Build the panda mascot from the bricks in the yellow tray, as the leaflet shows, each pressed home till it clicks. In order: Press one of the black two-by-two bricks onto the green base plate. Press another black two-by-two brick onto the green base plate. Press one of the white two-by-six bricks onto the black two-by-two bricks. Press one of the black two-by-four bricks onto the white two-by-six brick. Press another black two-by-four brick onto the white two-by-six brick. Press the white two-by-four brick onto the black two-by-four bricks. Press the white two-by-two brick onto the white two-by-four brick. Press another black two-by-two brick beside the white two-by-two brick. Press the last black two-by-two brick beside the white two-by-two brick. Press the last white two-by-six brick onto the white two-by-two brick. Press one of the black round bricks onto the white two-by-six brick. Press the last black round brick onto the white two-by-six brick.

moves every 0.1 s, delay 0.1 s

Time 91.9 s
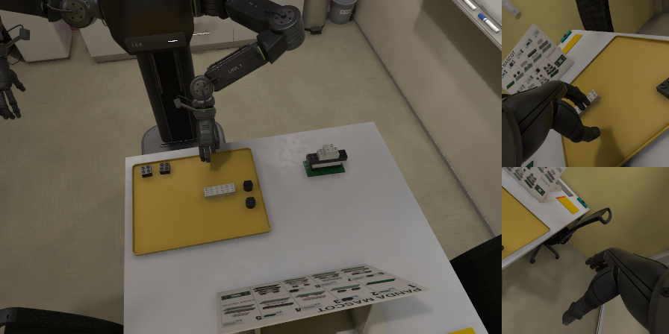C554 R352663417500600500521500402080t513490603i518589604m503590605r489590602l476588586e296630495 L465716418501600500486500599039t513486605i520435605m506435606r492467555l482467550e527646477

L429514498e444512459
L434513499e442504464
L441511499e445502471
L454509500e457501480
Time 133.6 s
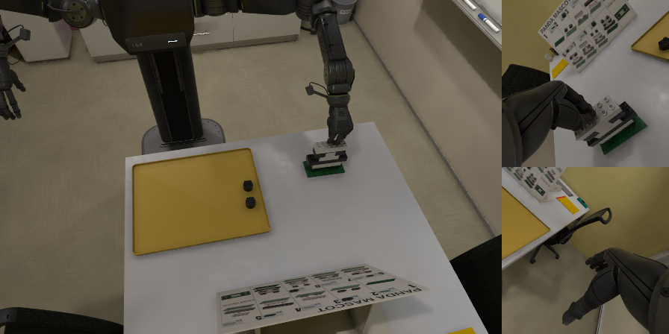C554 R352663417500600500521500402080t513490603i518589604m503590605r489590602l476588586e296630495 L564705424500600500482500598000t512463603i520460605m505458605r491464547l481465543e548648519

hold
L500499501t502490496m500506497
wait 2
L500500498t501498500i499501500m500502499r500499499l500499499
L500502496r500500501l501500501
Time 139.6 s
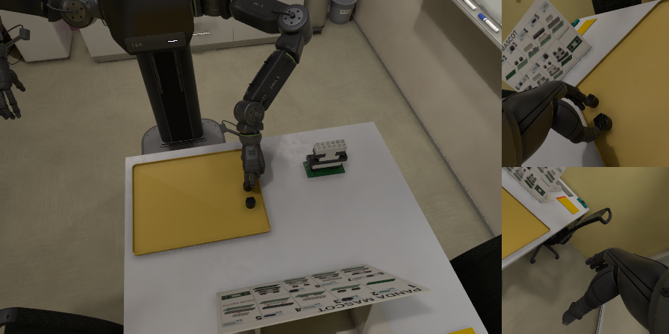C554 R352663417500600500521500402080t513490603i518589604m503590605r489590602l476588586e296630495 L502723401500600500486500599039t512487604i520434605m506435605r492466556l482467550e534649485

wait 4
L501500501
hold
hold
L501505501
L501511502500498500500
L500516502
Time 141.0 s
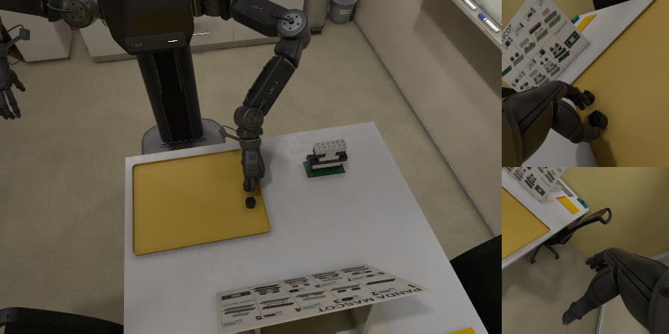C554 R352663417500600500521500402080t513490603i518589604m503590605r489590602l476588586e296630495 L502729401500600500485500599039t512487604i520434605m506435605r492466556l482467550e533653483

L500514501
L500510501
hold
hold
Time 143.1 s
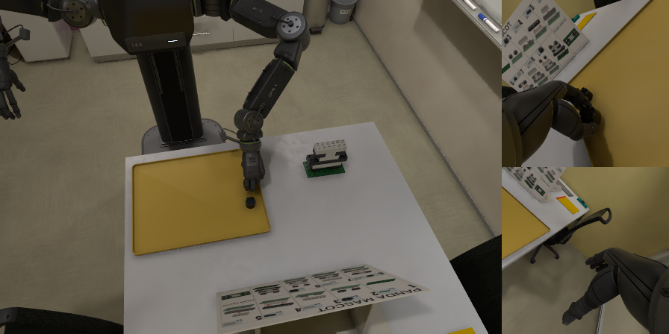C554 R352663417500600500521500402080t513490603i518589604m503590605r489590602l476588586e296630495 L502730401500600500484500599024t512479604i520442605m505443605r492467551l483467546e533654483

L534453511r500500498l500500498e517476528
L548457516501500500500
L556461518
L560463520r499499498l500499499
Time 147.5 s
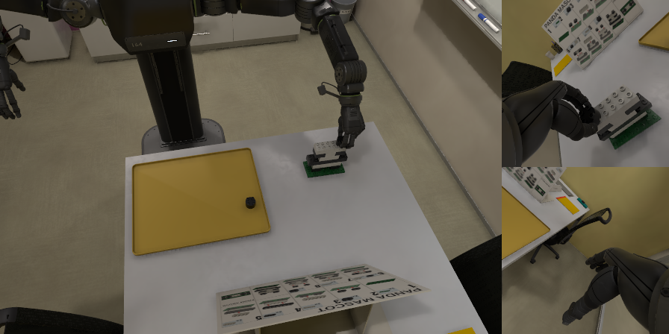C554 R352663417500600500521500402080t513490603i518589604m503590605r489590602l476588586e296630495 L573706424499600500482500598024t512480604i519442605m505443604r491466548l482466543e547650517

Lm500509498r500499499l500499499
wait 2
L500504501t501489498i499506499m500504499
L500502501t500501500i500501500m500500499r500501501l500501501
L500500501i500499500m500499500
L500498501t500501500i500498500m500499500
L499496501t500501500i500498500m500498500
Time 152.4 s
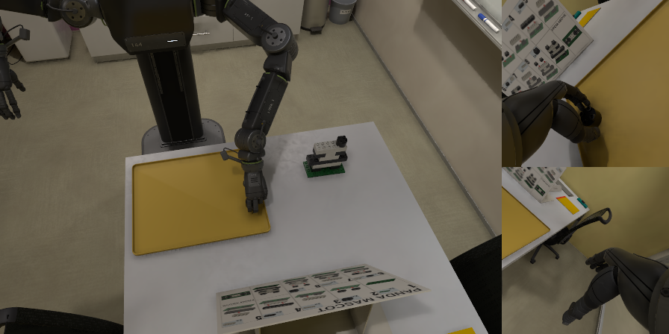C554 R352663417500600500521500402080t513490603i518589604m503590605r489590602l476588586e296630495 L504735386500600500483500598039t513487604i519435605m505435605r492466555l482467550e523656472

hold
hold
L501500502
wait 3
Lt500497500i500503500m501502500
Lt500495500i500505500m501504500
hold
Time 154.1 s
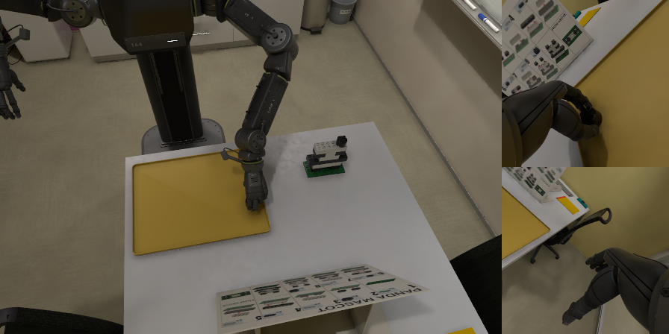C554 R352663417500600500521500402080t513490603i518589604m503590605r489590602l476588586e296630495 L504735386500600500483500598027t513482605i520442606m505443606r492466555l482467550e523656472

L500492501i499509498l501500498
L501484501r500500498l501499498
Re500500500 L502472502r500500498e505483504
L505461504r500500498l500500498e509478509
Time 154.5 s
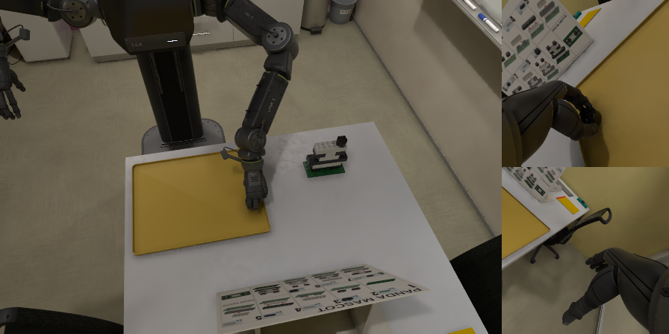C554 R352663417500600500521500402080t513490603i518589604m503590605r489590602l476588586e296630495 L504733386500600500483500598025t512481604i520443605m505443605r492466552l482467547e523655473

L516454511e516473517
L527452519t502482495i499510497m500507497r500500498l500500498e523475526
L537455525t502480494i499511497m500508497r500500498e527476534
L543457529t502478493i498512496m500510496l500499498
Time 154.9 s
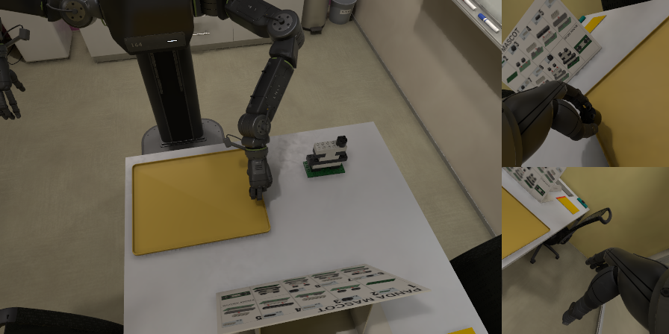C554 R352663417500600500521500402080t513490603i518589604m503590605r489590602l476588586e296630495 L508720388500600500482500598025t512481604i520443605m505443605r492466550l482466545e528647478

L545459530r500499498
L547461531t502478493
L548464533l500499499
L550468534501499500500
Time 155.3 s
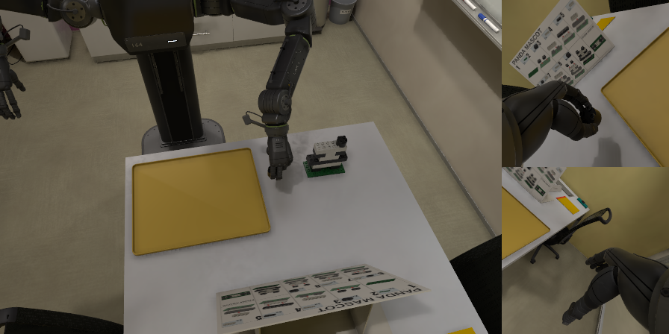C554 R352663417500600500521500402080t513490603i518589604m503590605r489590602l476588586e296630495 L522707398500600500482500598024t512480604i520443605m505443605r492465548l482465543e537642491

L552474535r499499500e518498542
L554481536e516503542
L555490537501500500500e514507539
L553497536e511508536
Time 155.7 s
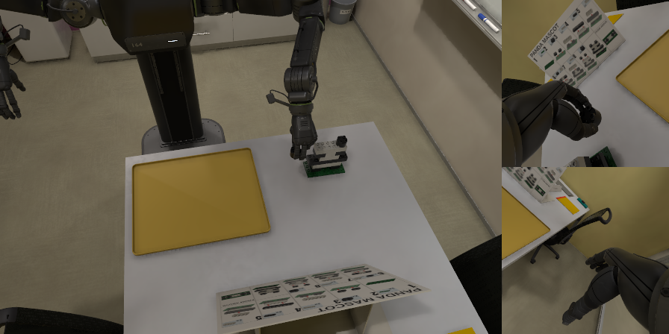C554 R352663417500600500521500402080t513490603i518589604m503590605r489590602l476588586e296630495 L538697408500600500482500598024t512480604i520443605m505443605r491465547l482465543e543641505

L547504532
L537510525
L524515517
L513516510
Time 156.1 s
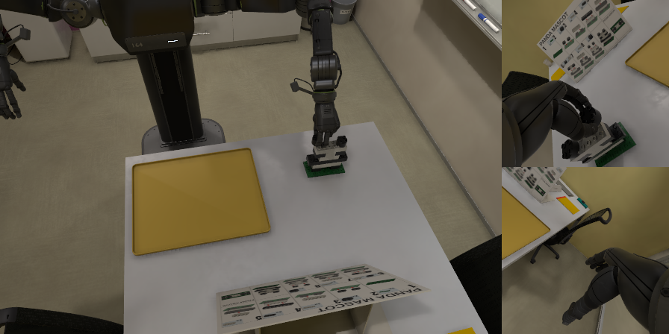C554 R352663417500600500521500402080t513490603i518589604m503590605r489590602l476588586e296630495 L553698419500600501482499598024t512480604i520443605m505443605r491464547l482465543e547644516

L505512505
hold
hold
hold
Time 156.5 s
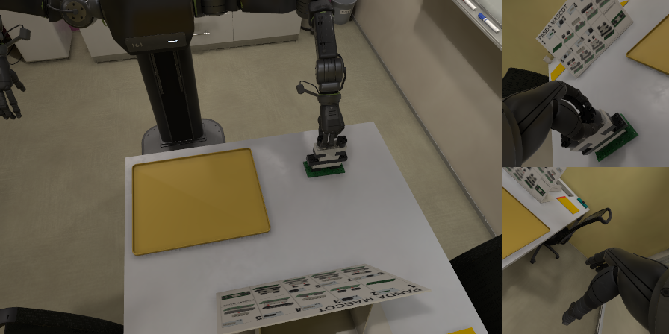C554 R352663417500600500521500402080t513490603i518589604m503590605r489590602l476588586e296630495 L557702421500600501482499598024t512480604i520443605m505443605r491464547l482465543e547646518

hold
hold
hold
L499499500
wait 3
L500500501500500501500
L500501501500500502500
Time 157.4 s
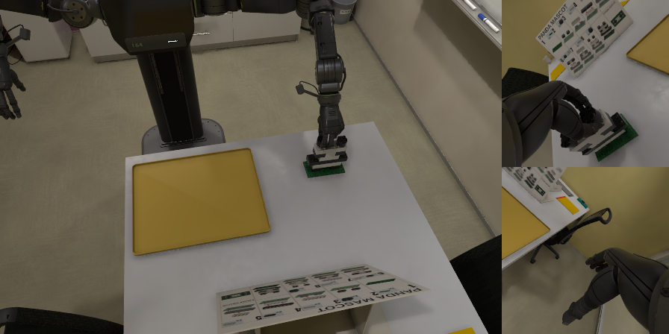C554 R352663417500600500521500402080t513490603i518589604m503590605r489590602l476588586e296630495 L557702421500600501482499598024t512480604i520443605m505443605r491464547l482465543e547646517

L500503501
L500503501
L500503501500500501500
L500503501
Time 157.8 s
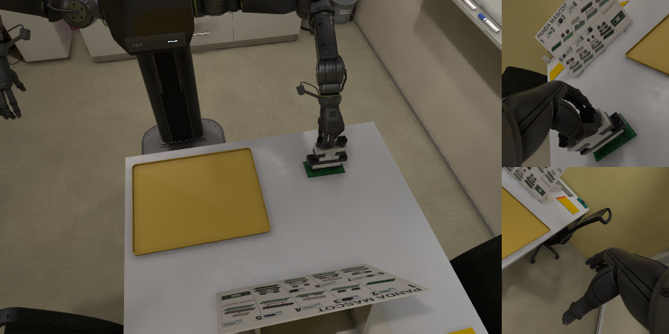C554 R352663417500600500521500402080t513490603i518589604m503590605r489590602l476588586e296630495 L557703421498600501482498598024t512480604i520443605m505443605r491464547l482465543e547646517

L500503501
L500503501
L500504501
L499505501
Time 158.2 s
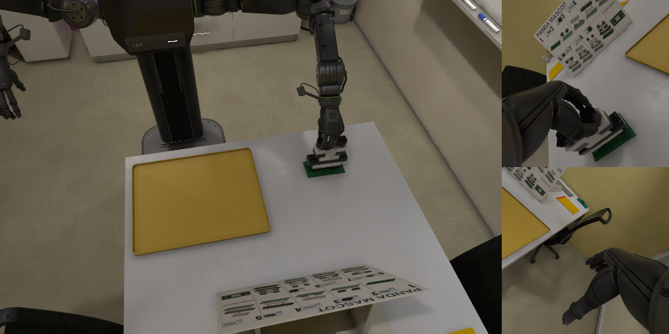C554 R352663417500600500521500402080t513490603i518589604m503590605r489590602l476588586e296630495 L557705421498600501482498598024t512480604i520443605m505443605r491464547l482465543e547647517

L499506501t501478493i499512497m500509497
L500507500
L500509501
L500510501
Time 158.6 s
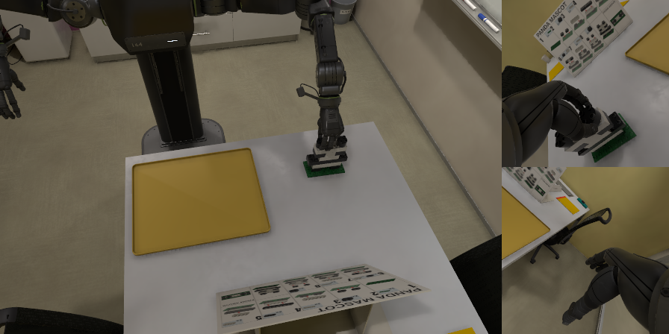C554 R352663417500600500521500402080t513490603i518589604m503590605r489590602l476588586e296630495 L557705421498600501482499598024t512480604i520443605m505444605r491464547l482465543e547647517

hold
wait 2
L500504501t501483496i499509498m500506499
L500502501t500494499i500503500m500502500
L500500501t500501500i500499500m500499500
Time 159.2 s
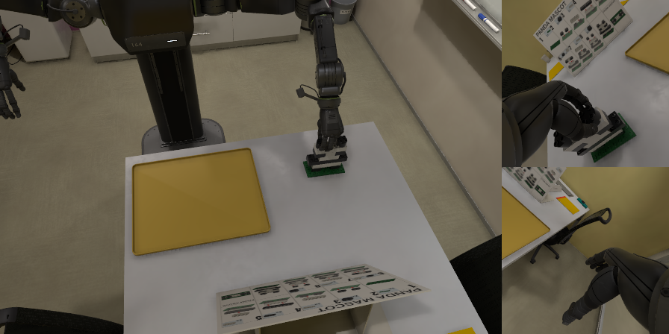C554 R352663417500600500521500402080t513490603i518589604m503590605r489590602l476588586e296630495 L557706421498600501482499598025t512480604i520443605m505443605r491464547l482465543e547647516

L500499501t500501500i500499500
L500497501t500501500i500498500m500498500
L499495501t500502500i500498500m500498500
L499489501t500505500i500494500m500494500r500500501l500501501
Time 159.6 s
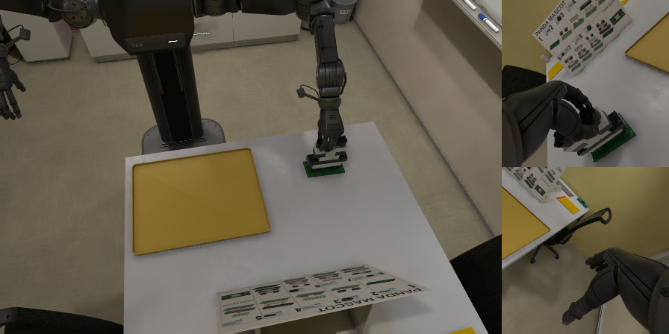C554 R352663417500600500521500402080t513490603i518589604m503590605r489590602l476588586e296630495 L557706421498600501482498598029t512483604i520441606m505441605r491464547l482465543e547647517

L499482502m500494500r500501504
L501470504t501502500r500501503l500502504
L505460508r500501506l500501503
L514457520l501501505
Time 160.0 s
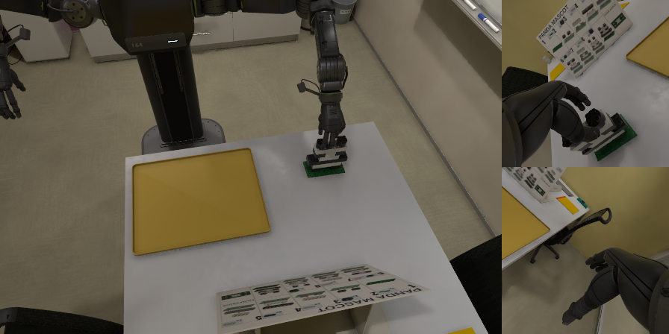C554 R352663417500600500521500402080t513490603i518589604m503590605r489590602l476588586e296630495 L557699422498600501482498598039t512487604i520435606m505435605r491465551l481466545e547646518

L522460532r500501504
L527467540r500500502l501500503
L527473540
L522480532l500500501
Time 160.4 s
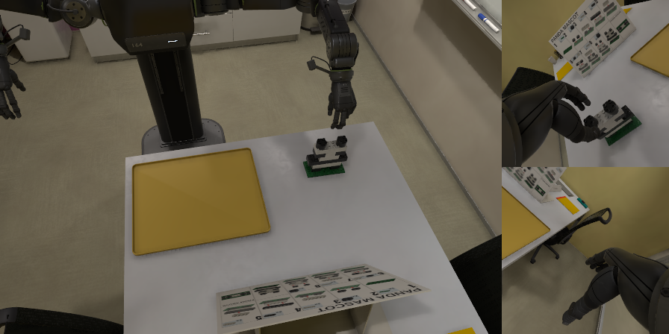C554 R352663417500600500521500402080t513490603i518589604m503590605r489590602l476588586e296630495 L564687431498600501482499598039t513486604i520435606m505435605r491466555l482467549e548646526

L516486523
L509492514
hold
hold
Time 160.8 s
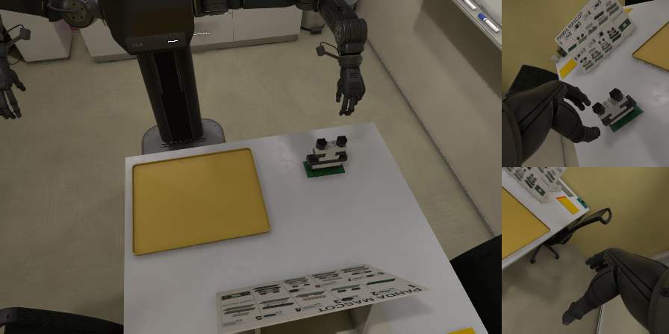C554 R352663417500600500521500402080t513490603i518589604m503590605r489590602l476588586e296630495 L569683438498600501482499598039t513486604i520435606m505435605r491466555l482467550e548649532

hold
hold
hold
hold
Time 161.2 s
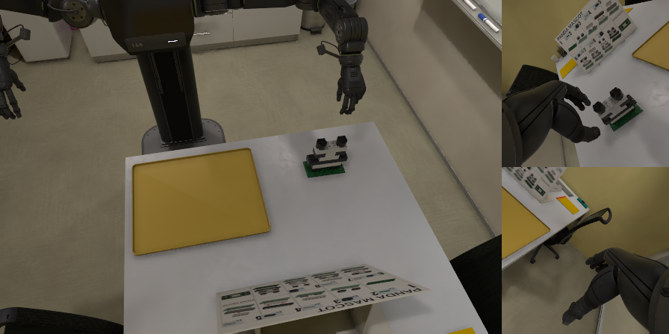C554 R352663417500600500521500402080t513490603i518589604m503590605r489590602l476588586e296630495 L569683439498600501482498598039t513486604i520435606m505435605r491466555l482467550e548649532

hold
hold
hold
hold
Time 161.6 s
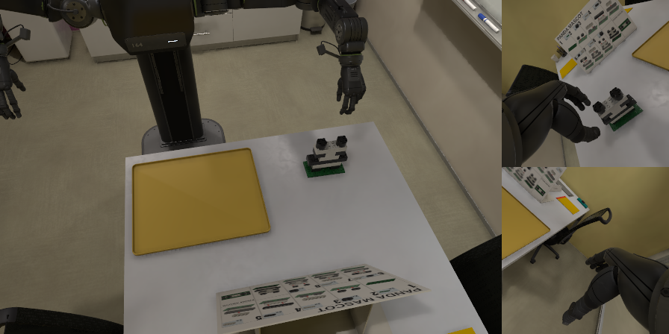C554 R352663417500600500521500402080t513490603i518589604m503590605r489590602l476588586e296630495 L569683439498600501482498598039t513486604i520435606m505435605r491466555l482467550e548649532

done
